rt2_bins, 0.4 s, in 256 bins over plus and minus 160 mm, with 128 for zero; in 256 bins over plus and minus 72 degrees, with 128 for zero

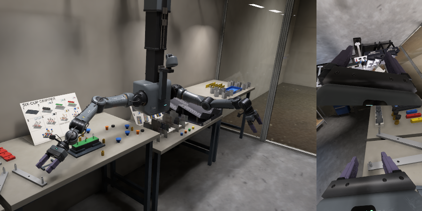R 304 -1048 942, 23 -85 -46, -97 -26 0, 68. L 808 307 978, 43 37 -83, -9 93 36, 94. Base. Camera 1463 -1425 1658, -67 68 -31, 70 71 5

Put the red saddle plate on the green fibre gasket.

0 133 116 119 124 127 127 70 128 128 128 128 128 128 0 128 128 128
